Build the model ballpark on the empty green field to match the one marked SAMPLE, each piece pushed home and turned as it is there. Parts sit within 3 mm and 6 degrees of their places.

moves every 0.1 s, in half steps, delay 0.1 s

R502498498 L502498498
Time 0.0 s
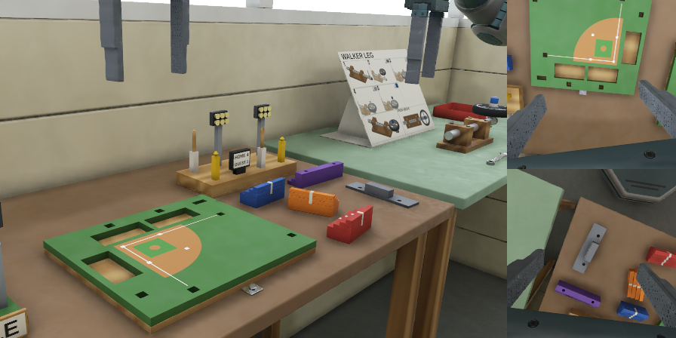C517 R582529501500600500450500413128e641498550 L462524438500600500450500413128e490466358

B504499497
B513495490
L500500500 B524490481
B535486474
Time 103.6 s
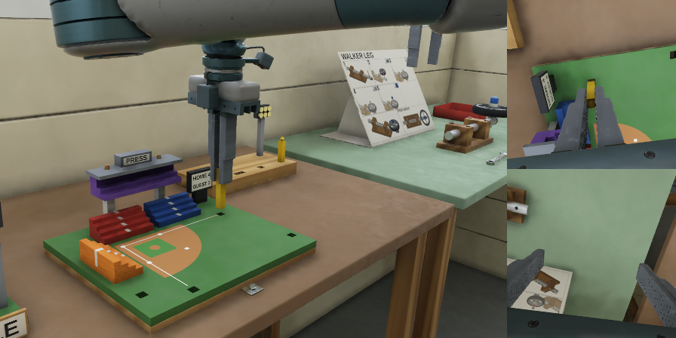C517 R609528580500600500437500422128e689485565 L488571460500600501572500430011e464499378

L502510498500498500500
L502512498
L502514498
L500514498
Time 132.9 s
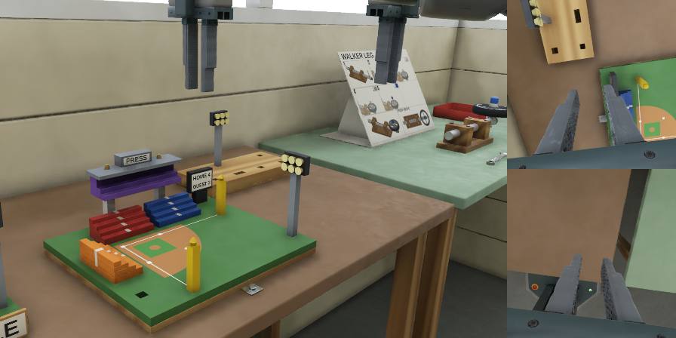C517 R571532516500600499570501572028e633480573 L476536496501600499572499430035e470480412

R554518571 L530504632
R535524546 L530516630
R519522523 L525534616
R508514508 L520552593
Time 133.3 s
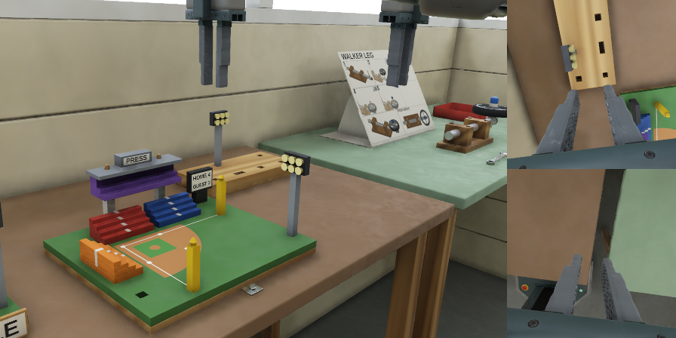C517 R579536526500600499570501572028e647483574 L482539518501600499572499430035e481480433

L514558563
L508552535
L503538514
hold
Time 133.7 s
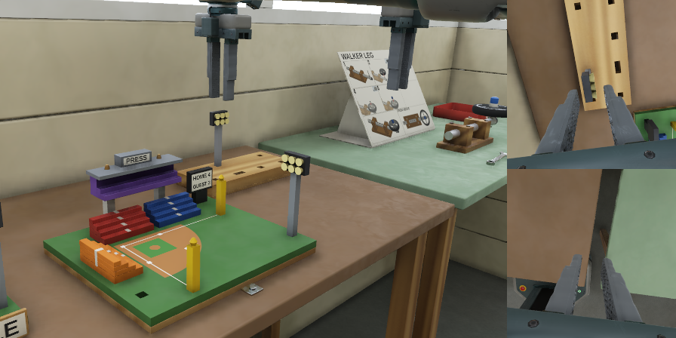C517 R579537527500600500569500572028e648484574 L484547527500600500572500430035e487484441

hold
hold
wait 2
L498498496
R498498494 L496498494
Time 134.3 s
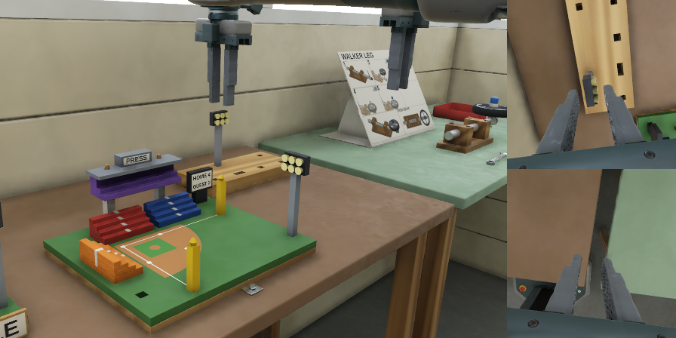C517 R579537527500600500570500572028e648484574 L484549527500600500572500430035e487485441

R496496494e494494500 L496498492
hold
hold
R500498496
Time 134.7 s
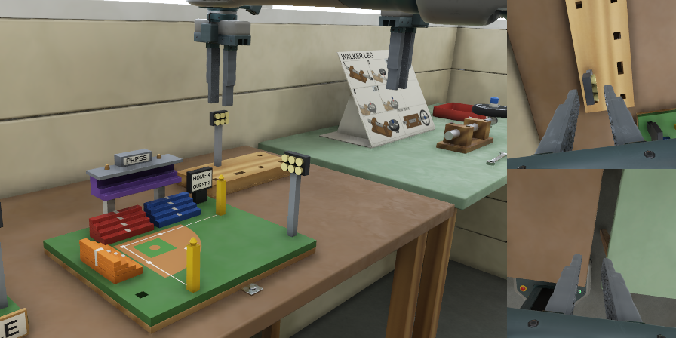C517 R578537526500600500570500572028e647483574 L483549527500600500572500430035e487486441

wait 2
L500504498
L500512498
L500524498
L500534498
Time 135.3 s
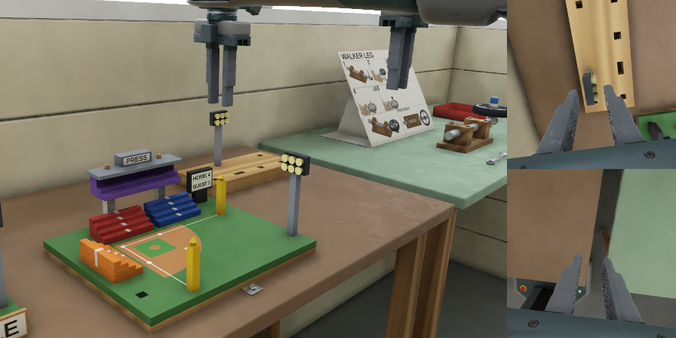C517 R579537526500600500570500572028e647483574 L483550527500600500572500430035e487487441

L500542498
L500544498
L502536496
L500524496
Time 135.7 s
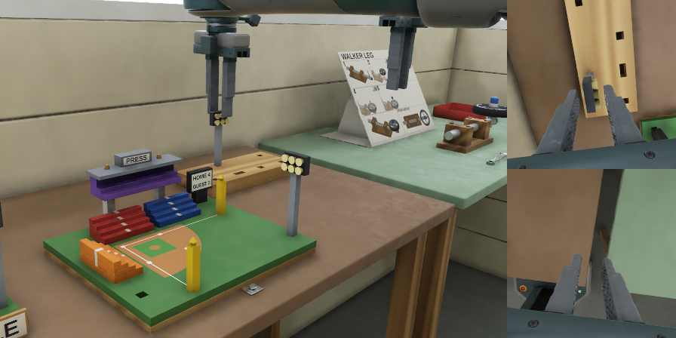C517 R579537526500600500570500572028e647483574 L483557527500600500572500430035e487491441

L500512496
hold
hold
hold
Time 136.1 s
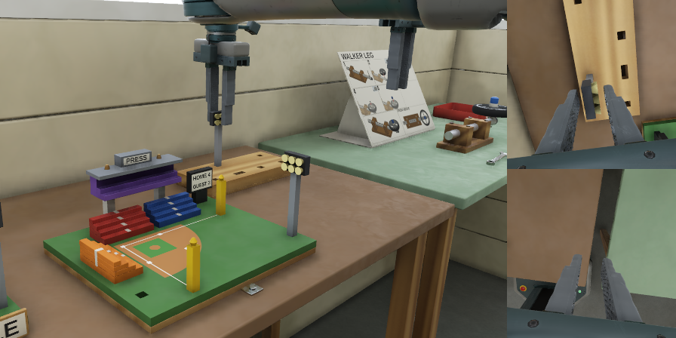C517 R579537526500600500569500572028e647483574 L483560527500600500572500430035e487492441

L502498496500500500465
hold
hold
L500498498
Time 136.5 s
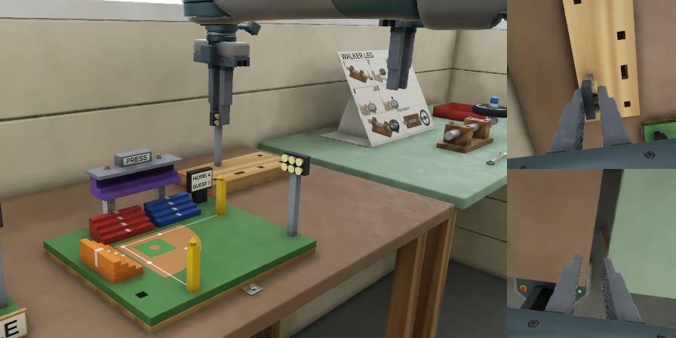C517 R579537526500600500570500572028e647483574 L483560527500600500572500430018e487492441

hold
hold
hold
L502486496
L502470496
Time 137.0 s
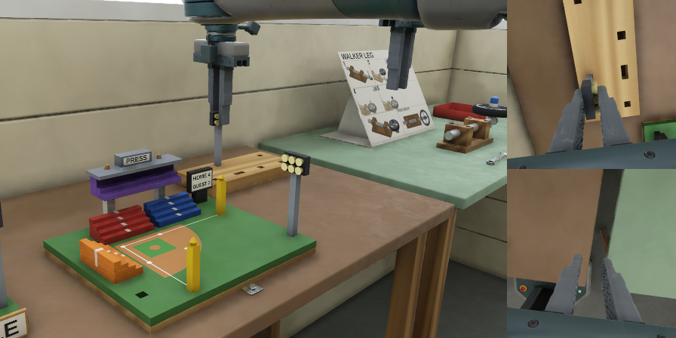C517 R579537526500600500570500572028e647483574 L483560527500600500572500430018e487491441

L500444496
L500420492
L498398474500494500500
L497388452500486500500
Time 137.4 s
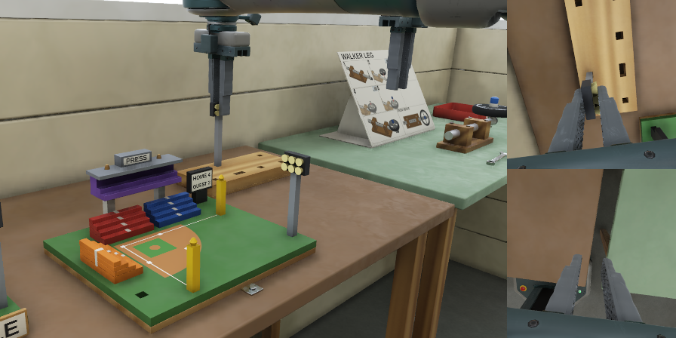C517 R579537526500600500570500572028e647483574 L483550526500600500572500430018e486485440

L493392423500476500500
L492406401500468498500
L489426383500462498500
L488442371498458498500
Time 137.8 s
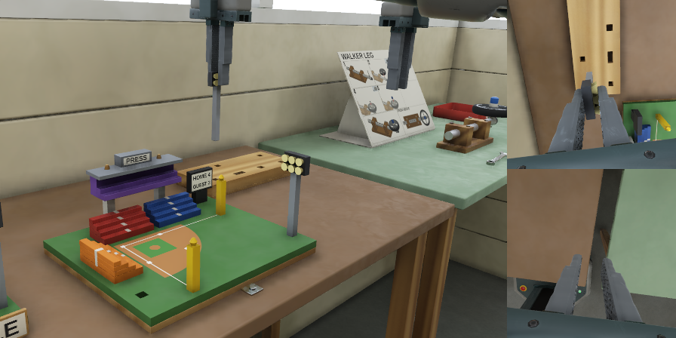C517 R579537526500600500569500572028e647483574 L482534514499600501581501441018e477477427

L486460365498456498500
L486474359498454498500
L486484359498452498500
L487492357498452498500
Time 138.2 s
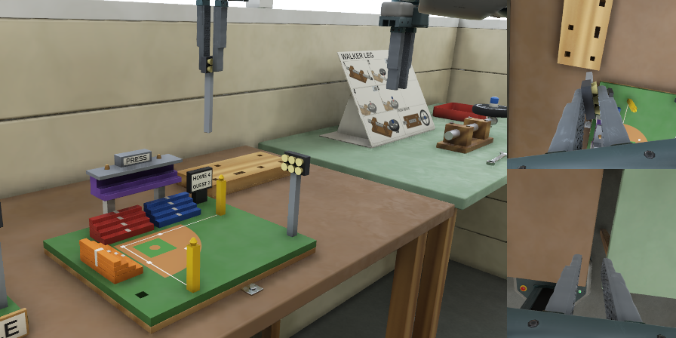C517 R579537526500600500570500572028e647483574 L479527493499600501593501463018e468475406

L487498357498452498500
L485500355498454498500
L487502355498454498500
L487500357498454498500e490502363
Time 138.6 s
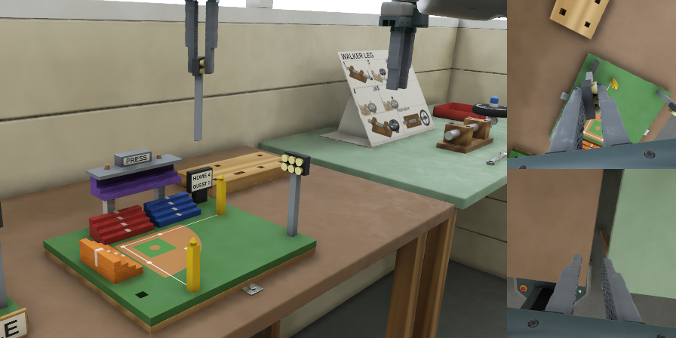C517 R578537526500600500570500572028e647483574 L476526470499600501599501489018e464476383

L487500357498452498500
L486500359498452500500
L487502357498452500500
L486500359498452500500
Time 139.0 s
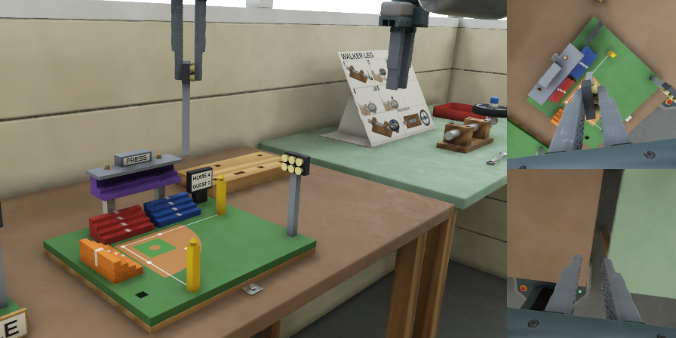C517 R578537526500600500570500572028e647483574 L474527446499600501599500516018e464477360

L486502359498452498500
L486504359498454498500
L486514361498454498500
L488526363500456500500
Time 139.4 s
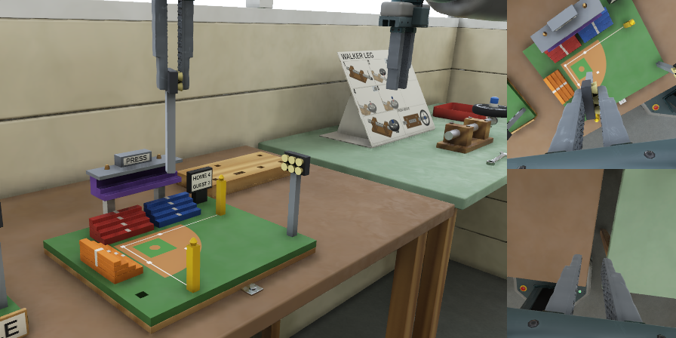C517 R578537526500600500570500572028e647483574 L471527423500600501591500542018e470479337

L488542369500456500500
L489556377500458500500
L490574393498464500500
L493586413498472500500
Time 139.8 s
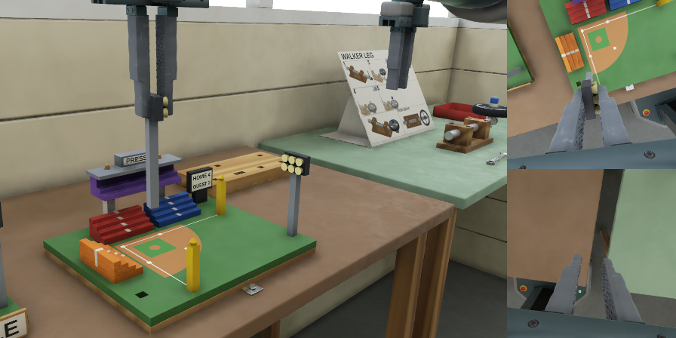C517 R578537526500600500570500572028e647483574 L469535401500600501577500564018e480483316

L498584442498482500500
L500572468500490500500
L501552486
L500536494
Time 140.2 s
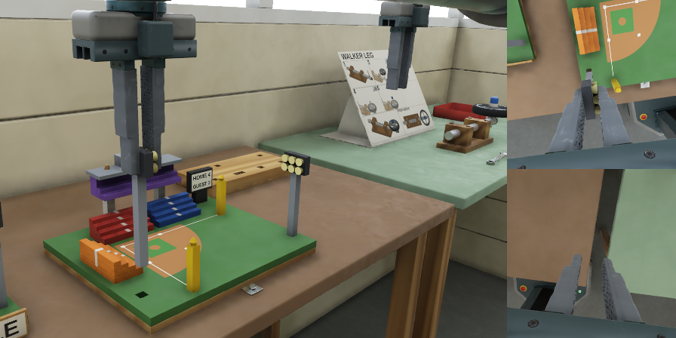C517 R578537526500600500570500572028e647483574 L468548392500600500570500571018e485486309

L502522498
L502514500
hold
L502502500
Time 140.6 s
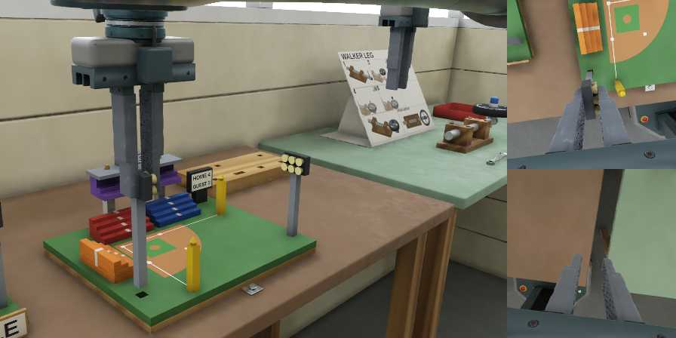C517 R578537526500600500570500572028e647483574 L468553392500600500570500572018e485487308

hold
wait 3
L504498500
L506498502
hold
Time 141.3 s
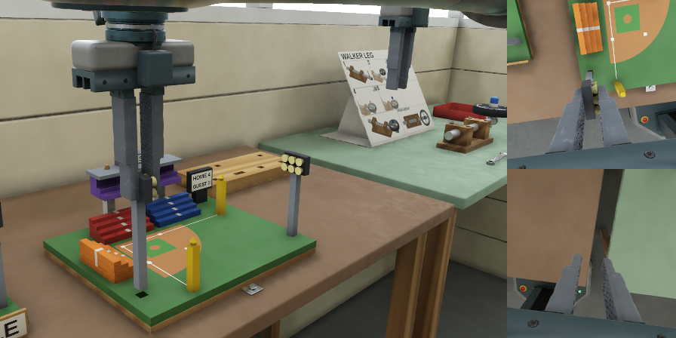C517 R578537526500600500570500572028e647483574 L468553392500600500570500572018e485487308

L504498502
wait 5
L502500500
L500504500500498500500
L500508498
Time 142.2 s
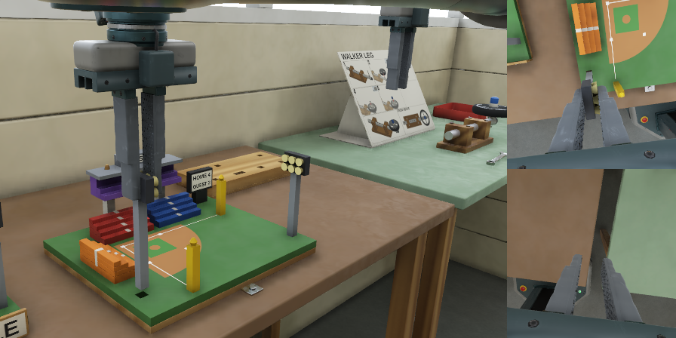C517 R578537526500600500570500572028e647483574 L468553392500600500570500572018e485487309

L500512498
L502512498
L502512500
L502512500
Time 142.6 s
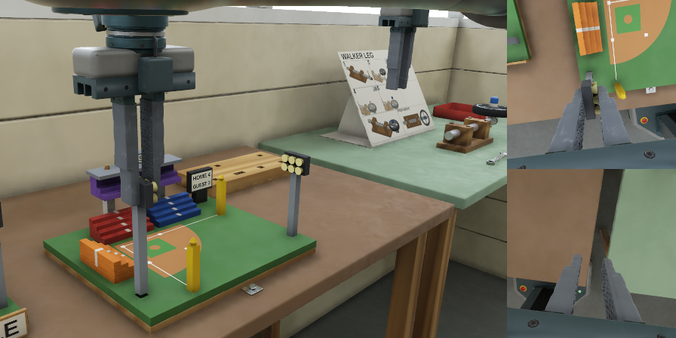C517 R578537526500600500570500572028e647483574 L468555392500600500569500572018e485488308

L502512500
L502512500
L502512500e496498504
L502514500e498498502
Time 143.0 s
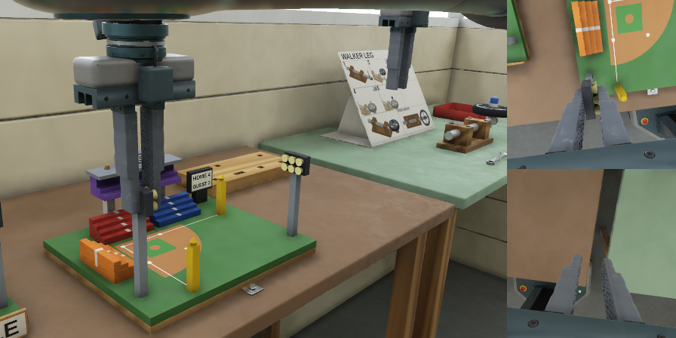C517 R578537526500600500570500572028e647483574 L468558392500600500569500572018e485488309

L502512500e498498502
L502512498
L502498500
hold
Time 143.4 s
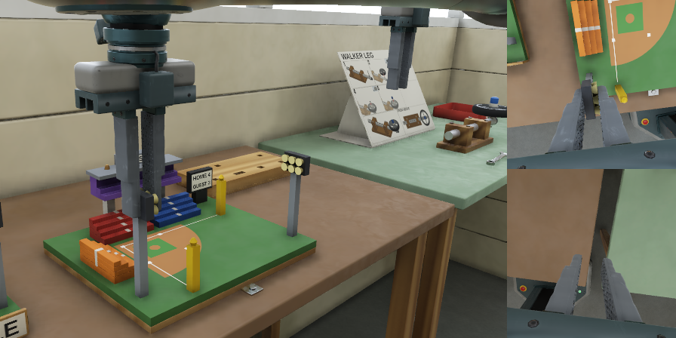C517 R579537526500600500570500572028e647483574 L468559392500600500569500572018e485488309

hold
hold
hold
hold
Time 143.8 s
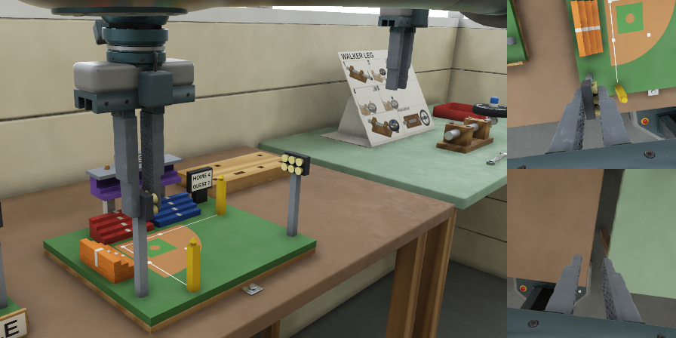C517 R578537526500600500569500572028e647483574 L468559392500600500569500572018e485488309

L502498498500500502510
hold
hold
hold
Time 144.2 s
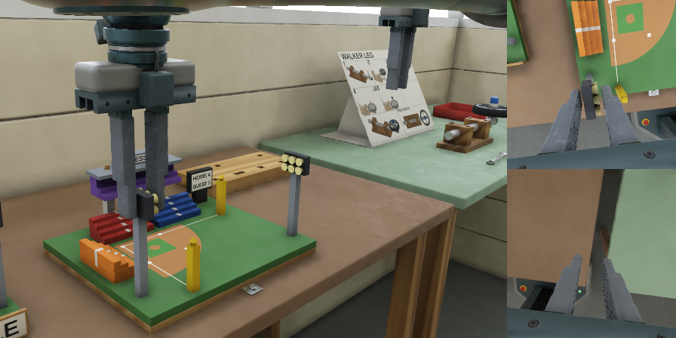C517 R578537526500600500570500572028e647483574 L468559392500600500569500572028e485488309

L502496500
L502486500
L502472500
L502446500
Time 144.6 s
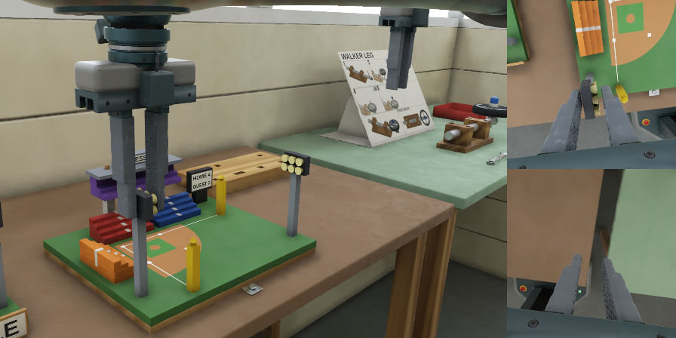C517 R578537526500600500570500572028e647483574 L468558392500600500569500572028e485487309

L504422500
L508396498
L516380497
L532374494
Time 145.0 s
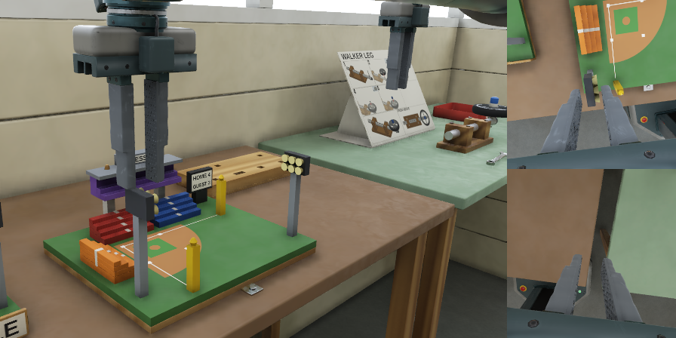C517 R578537526500600500570500572028e647483574 L468545392499600500569500572028e485485309

L551386491500500498540
L569430486500500498540
L573476484500500498527
L559512488
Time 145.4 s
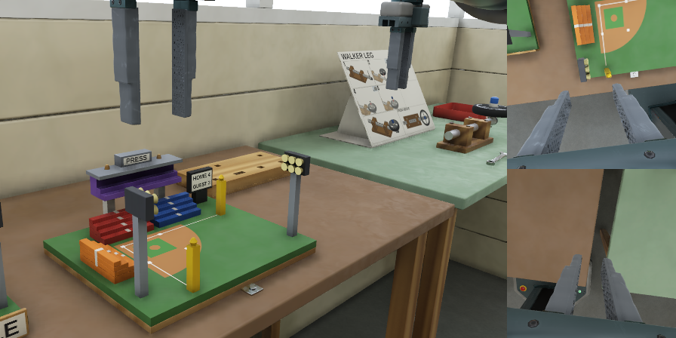C517 R578537526500600500570500572028e647483574 L476528391499600501569500572070e486482307

L536524494
L516518497
hold
hold
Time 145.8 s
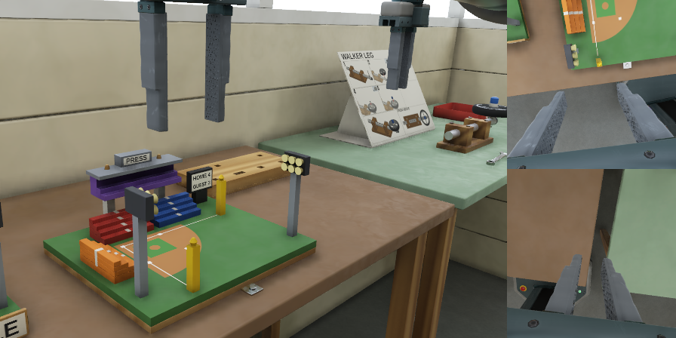C517 R578537526500600500570500572028e647483574 L482531389500600501569500572070e487482306

hold
hold
hold
hold
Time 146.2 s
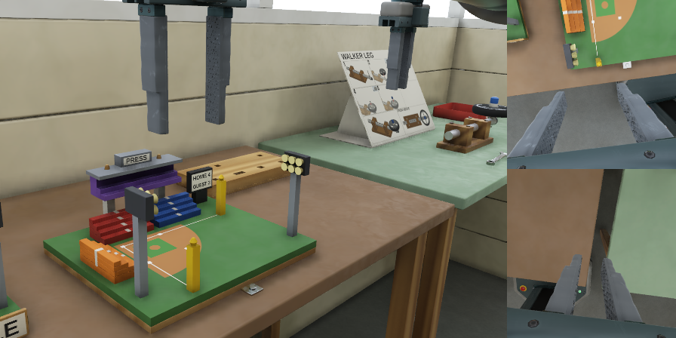C517 R578537526500600500570500572028e647483574 L482531389500600501569499572070e487482306

hold
hold
hold
hold
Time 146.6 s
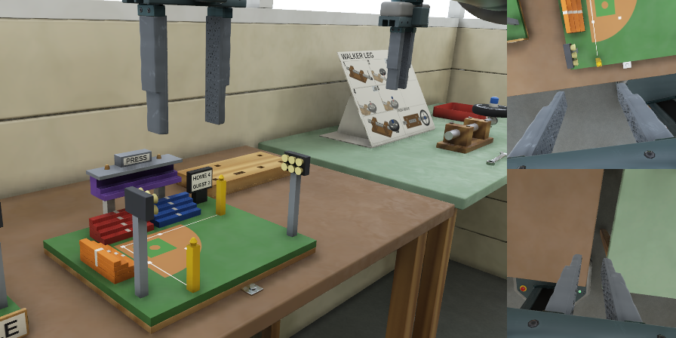C517 R578537526500600500570500572028e647483574 L482532389500600501569499572070e487482306

done
